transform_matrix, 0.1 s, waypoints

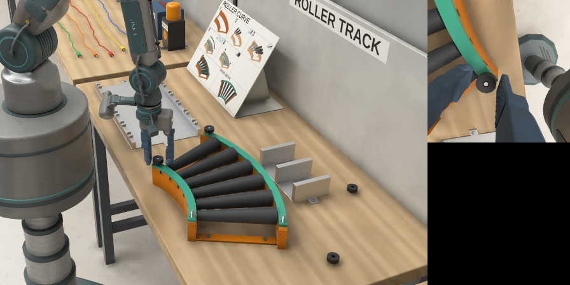R 218 -284 935, 0 0 -100, -71 70 0, 41. Base. Camera -552 -1433 1838, 56 64 -52, 77 -64 3
matrix: -0.704 -0.710 0.005 0.218 -0.710 0.704 0.002 -0.284 -0.005 -0.002 -1.000 0.935; gripper: 0.041
base: 0.000 0.000 0.000

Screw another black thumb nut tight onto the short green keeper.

matrix: -0.068 -0.998 -0.005 0.214 -0.998 0.068 0.003 -0.295 -0.002 0.005 -1.000 0.934
base: 0.000 0.000 -0.001
